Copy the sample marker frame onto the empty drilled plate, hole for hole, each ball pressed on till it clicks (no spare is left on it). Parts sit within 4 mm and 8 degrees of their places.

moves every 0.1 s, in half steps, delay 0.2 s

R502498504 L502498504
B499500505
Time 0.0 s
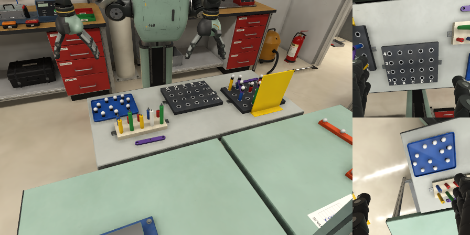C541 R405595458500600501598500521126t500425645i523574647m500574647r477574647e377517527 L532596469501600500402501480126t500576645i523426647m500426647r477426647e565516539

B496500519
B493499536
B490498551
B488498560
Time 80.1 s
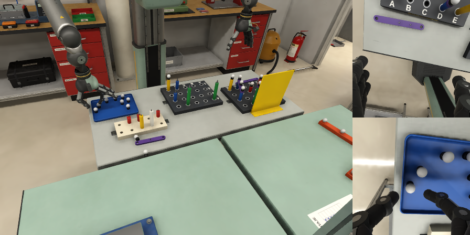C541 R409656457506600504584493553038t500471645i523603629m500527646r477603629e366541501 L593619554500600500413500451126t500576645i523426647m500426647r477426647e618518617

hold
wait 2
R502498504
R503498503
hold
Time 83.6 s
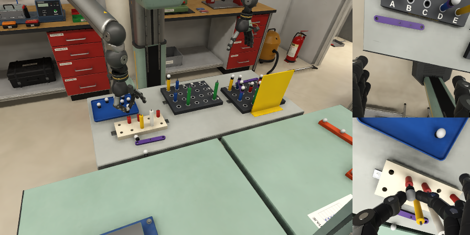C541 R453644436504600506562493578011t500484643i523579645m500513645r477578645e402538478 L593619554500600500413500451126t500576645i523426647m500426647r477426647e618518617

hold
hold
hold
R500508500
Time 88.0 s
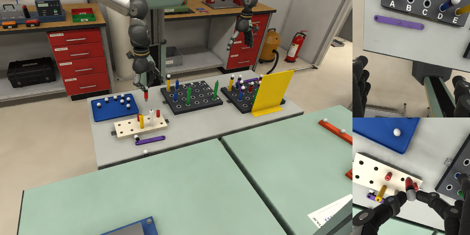C541 R475627456504600505562494579011t500485643i523578646m500514645r477578645e407531477 L593619554500600500413500451126t500576645i523426647m500426647r477426647e618518617

R573492572e563486488
R573492572e568496490
R574494574e569502492
R573496572e573504495
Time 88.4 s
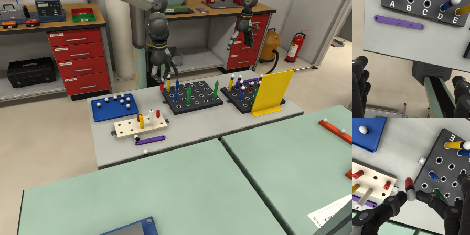C541 R489626470503600505562494579011t500485643i523578646m500514645r477578645e416528475 L593619554500600500413500451126t500576645i523426647m500426647r477426647e618518617

R570498571e577502500
R573502572502500499500
R570514569
R565530565
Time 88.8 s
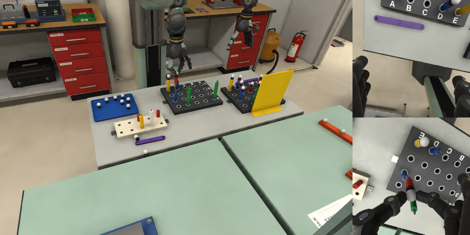C541 R505626485503600505562494579011t500485643i523578646m500514645r477578645e432528474 L593620554500600500413500451126t500576645i523426647m500426647r477426647e618519617

R558546559
R542556542
R523556525
R507544510
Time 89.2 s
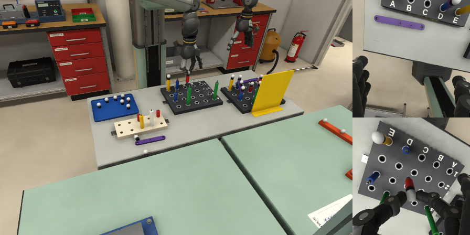C541 R520634498503600505562494579011t500485643i523578646m500514645r477578645e450534475 L593619554500600500413500451126t500576645i523426647m500426647r477426647e618519617

R497528503
R495514503
hold
hold
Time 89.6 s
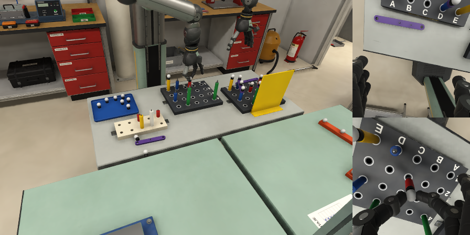C541 R522642500503600505561494579011t500485643i523578646m500514645r477578645e455541477 L593619554500600500413500451126t500576645i523426647m500426647r477426647e618519617

hold
hold
R497498499
R497498497
hold
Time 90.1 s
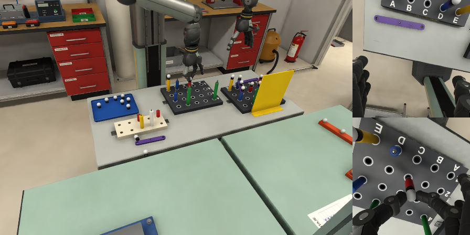C541 R522643500503600505561494579011t500485643i523578646m500514645r477578645e455541477 L593619554500600500413500451126t500576645i523426647m500426647r477426647e618519617

hold
hold
R498506501t500533480
R499514503
R499522503
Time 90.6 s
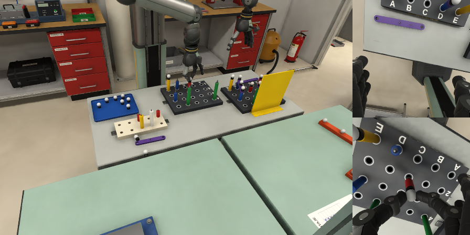C541 R522642500504600505561494579011t500485643i523578646m500514645r477578645e455541477 L593619554500600500413500451126t500576645i523426647m500426647r477426647e618519617

R498524501e511506504
R496524500e511506504
R496522500e506516504
R496514502
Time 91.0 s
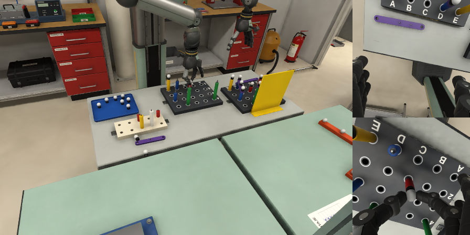C541 R522647500503600505561494579011t500485643i523578646m500514645r477578645e456543477 L593619554500600500413500451126t500576645i523426647m500426647r477426647e618519617

hold
hold
Rt500526486m500462476
Rt500509496m500485494
